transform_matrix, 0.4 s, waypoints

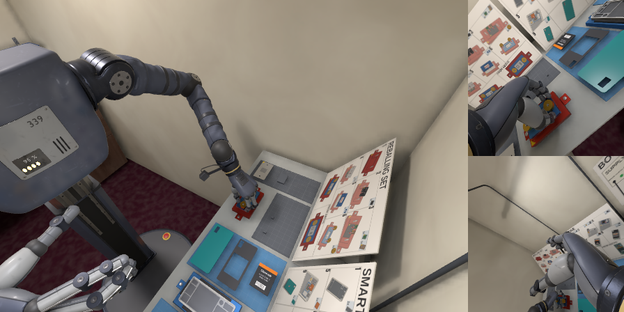R 431 -47 470, 3 100 0, 100 -3 -9, 96, tips 15 -12 123, 21 106 124, 4 106 125, -13 107 122, -28 104 102. L 409 334 39, 1 0 -100, -99 16 -1, 33, tips 16 -23 124, 24 -70 125, 6 -71 126, -10 -39 62, -22 -39 56. Camera 669 -42 739, -43 57 -70, 82 56 -5
right matrix: 0.086 0.996 0.030 0.431 -0.003 -0.029 1.000 -0.047 0.996 -0.086 0.000 0.470; gripper: 0.096; thumb: 0.015 -0.012 0.123; index: 0.021 0.106 0.124; middle: 0.004 0.106 0.125; ring: -0.013 0.107 0.122; little: -0.028 0.104 0.102
left matrix: -0.159 -0.987 0.008 0.409 -0.987 0.159 -0.005 0.334 0.003 -0.008 -1.000 0.039; gripper: 0.033; thumb: 0.016 -0.023 0.124; index: 0.024 -0.070 0.125; middle: 0.006 -0.071 0.126; ring: -0.010 -0.039 0.062; little: -0.022 -0.039 0.056

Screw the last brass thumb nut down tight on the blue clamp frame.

right matrix: 0.086 0.996 0.029 0.431 -0.003 -0.029 1.000 -0.047 0.996 -0.086 0.000 0.470
left matrix: -0.159 -0.987 0.008 0.409 -0.987 0.159 -0.004 0.334 0.003 -0.008 -1.000 0.042; thumb: 0.015 -0.023 0.124; ring: -0.010 -0.040 0.065; little: -0.021 -0.039 0.060
